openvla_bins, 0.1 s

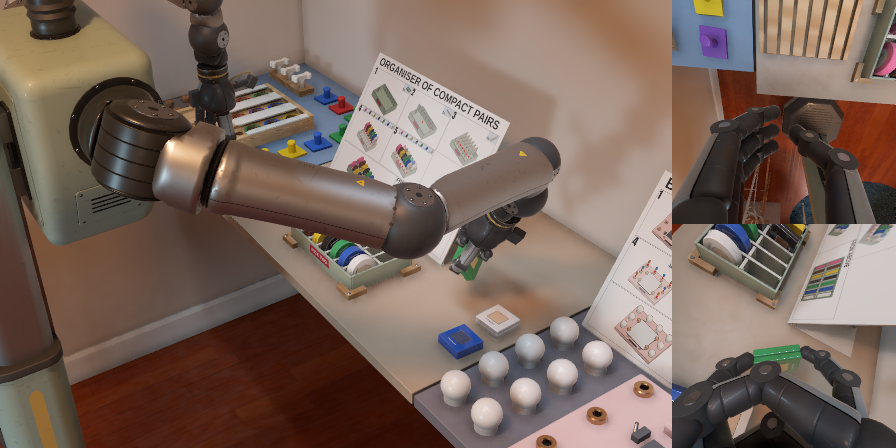R 233 38 1605, -25 37 89, 45 -77 45, 50, tips 0 -42 140, 23 -44 48, 0 26 149, -23 -45 45. L -233 -161 1821, 3 84 55, 54 45 -72, 10, tips 0 15 145, 23 -13 147, 0 -13 147, -23 -13 146. Base. Camera 1020, -3 -84 -55

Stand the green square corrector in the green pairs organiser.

115 127 127 131 130 152 72 128 128 128 128 128 128 128 128 128 128 128 128 128 128 128 128 128 128 20 128 128 128 128 128 128 128 128 128 128 128 128 128 128 128
